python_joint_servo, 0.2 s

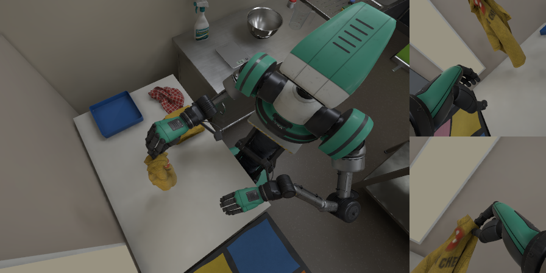R joints 47 23 -13 124 -1 -88 25, 553 -236 1318, 69 -15 -71, 70 -14 70, 0, tips 15 36 124, 21 50 126, 8 50 127, -13 47 122, -28 49 110. L joints 35 41 -38 131 33 -65 30, 458 37 1101, 34 -24 -91, -77 49 -41, 51, tips 15 -14 124, 21 -80 125, 4 -80 125, -13 -81 122, -28 -83 109. Torso joints 346. Base. Camera 636 7 1916, -35 -25 -90, -66 75 5
right.servo_j([0.823, 0.395, -0.221, 2.173, -0.013, -1.536, 0.434])
right.gripper.move(0.000)
right.move_thumb(0.015, 0.036, 0.124)
right.move_index(0.021, 0.050, 0.126)
right.move_middle(0.008, 0.050, 0.127)
right.move_ring(-0.013, 0.047, 0.122)
right.move_little(-0.028, 0.049, 0.110)
left.servo_j([0.612, 0.711, -0.658, 2.295, 0.572, -1.131, 0.518])
left.gripper.move(0.051)
left.move_thumb(0.015, -0.014, 0.124)
left.move_index(0.021, -0.080, 0.125)
left.move_middle(0.004, -0.080, 0.125)
left.move_ring(-0.013, -0.081, 0.122)
left.move_little(-0.028, -0.083, 0.109)
torso.move(0.346)
base.move(0.000, 0.000, 0.000)

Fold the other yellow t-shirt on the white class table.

right.servo_j([0.822, 0.395, -0.221, 2.172, -0.013, -1.535, 0.434])
right.gripper.move(0.001)
right.move_thumb(0.019, 0.069, 0.109)
right.move_index(0.019, 0.029, 0.115)
right.move_middle(0.005, 0.038, 0.120)
right.move_ring(-0.012, 0.048, 0.122)
left.servo_j([0.661, 0.669, -0.638, 2.210, 0.699, -1.119, 0.494])
left.gripper.move(0.052)
left.move_thumb(0.015, -0.013, 0.124)
left.move_index(0.021, -0.081, 0.125)
left.move_middle(0.004, -0.081, 0.125)
base.move(0.000, 0.000, 0.001)
